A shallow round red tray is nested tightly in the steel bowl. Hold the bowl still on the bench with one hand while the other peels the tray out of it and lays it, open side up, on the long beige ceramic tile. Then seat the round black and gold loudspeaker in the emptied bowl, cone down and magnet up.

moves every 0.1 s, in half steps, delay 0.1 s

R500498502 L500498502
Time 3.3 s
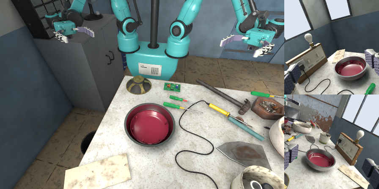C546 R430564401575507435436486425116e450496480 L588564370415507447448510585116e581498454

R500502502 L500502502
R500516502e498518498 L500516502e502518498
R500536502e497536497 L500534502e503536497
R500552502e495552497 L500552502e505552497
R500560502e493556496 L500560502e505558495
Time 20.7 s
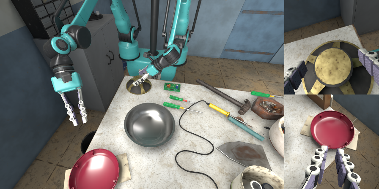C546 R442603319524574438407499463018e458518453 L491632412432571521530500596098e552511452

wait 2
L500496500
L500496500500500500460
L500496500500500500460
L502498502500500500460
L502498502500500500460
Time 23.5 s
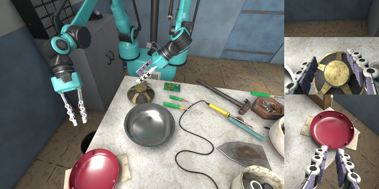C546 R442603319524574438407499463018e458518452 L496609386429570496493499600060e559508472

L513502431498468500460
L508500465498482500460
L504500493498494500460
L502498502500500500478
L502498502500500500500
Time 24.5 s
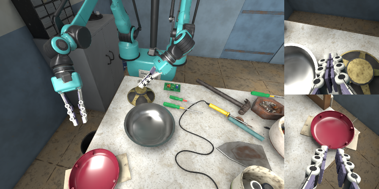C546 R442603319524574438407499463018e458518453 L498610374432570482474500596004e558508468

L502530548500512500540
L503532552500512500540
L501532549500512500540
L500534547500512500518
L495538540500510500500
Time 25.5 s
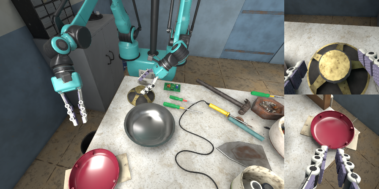C546 R442603319524574438407499463018e458518453 L497626388430570490486500599097e556509458

L492528500
hold
hold
hold
hold
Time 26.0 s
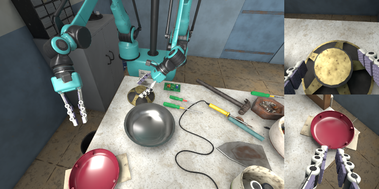C546 R442603319524574438407499463018e458518453 L495632388430571490486500599097e553511450

L502498500500500500460
L502498500500500500460
L502498500500500500460
L500496502500500500460
L500496502500500500460
L500496502500500500490
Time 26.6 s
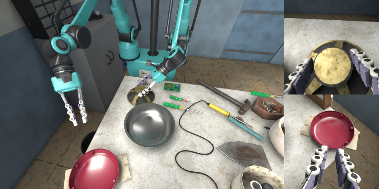C546 R442603319524574438407499463018e458518453 L495632388430571490486500599071e553511449

L500496502500500500490
L502496502500500500490
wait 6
L502496500
hold
hold
L502484500
L502468500
L502436502
L502410502
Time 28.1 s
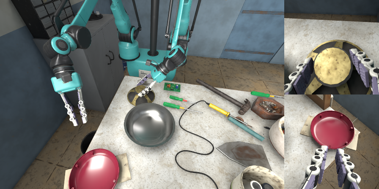C546 R442603319524574438407499463018e458518453 L495631388430571491486500599071e554511452

L504392491498496502500
L508394475497492503500
L512420447499480504500
L515450421500468502500
L520476402500460502500
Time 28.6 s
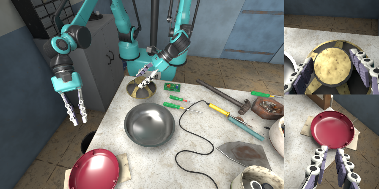C546 R442603320524574438407499463018e458518453 L496612384431571487482500598071e559508473

L522490392500458502500
L525496389500456502500
L525498387498456500500
L526496385498456500500
L525496387498456500500
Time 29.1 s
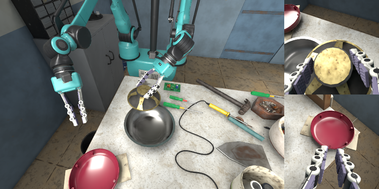C546 R442603319524574438407499463018e458518453 L500610361437571467453499588071e557508465

L525496387500456500500
L524500391500456500500
L520508410500464500500
L516518436498474500500
L510516465498486500500
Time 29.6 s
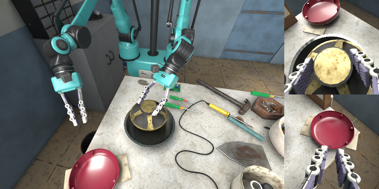C546 R442603319524574438407499463018e458518453 L505611336451571449427499569071e554510452

hold
hold
hold
hold
hold
L500510502
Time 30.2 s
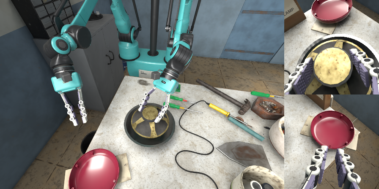C546 R442603319524574438407499463018e458518453 L506613333454571446424500565071e554511450

L499526504
L499544504
L499554504
L500556502
L502552502
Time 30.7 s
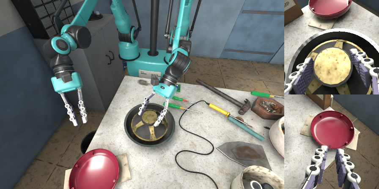C546 R442603319524574438407499463018e458518453 L506622333454570446424500565071e553513444

L502538502
L501524504
hold
hold
hold
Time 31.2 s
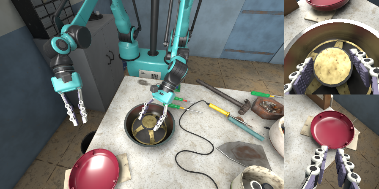C546 R442603319524574438407499463018e459518453 L506629333454570446424500565071e551516437

hold
L502498502500500500527
hold
hold
hold
hold
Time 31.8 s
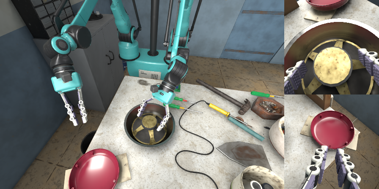C546 R442603319524574438407499463018e458518453 L506629333454571446424500565098e551516437

L500496500
L502488502
L507474508
L513456515
L519438525
L526426532
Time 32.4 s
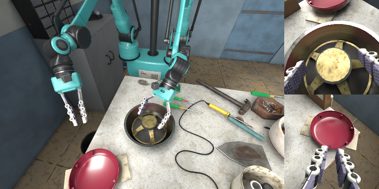C546 R442603319524574438407499463018e458518453 L507625334454571447424500565098e552514440

L532416540
L539410546
L542408550
L540414550
L536424543
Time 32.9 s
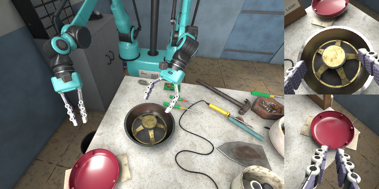C546 R442603319524574438407499463018e458518453 L514607343454571447424500565098e557509461

L526444530
L515466518
hold
hold
hold
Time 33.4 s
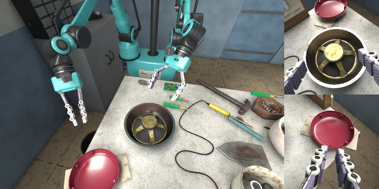C546 R442603319524574438407499463018e458518452 L518599347454571446424500565098e559508475

hold
hold
hold
hold
hold
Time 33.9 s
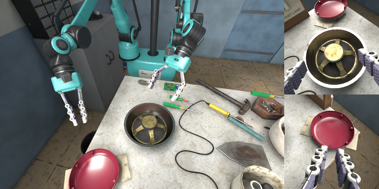C546 R442603319524574438407499463018e458518453 L518599347454571446424500565098e559508475

hold
hold
hold
hold
hold
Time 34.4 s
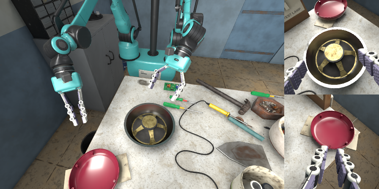C546 R442603319524574438407499463018e458518453 L518599347454571446424500565098e559508475

done
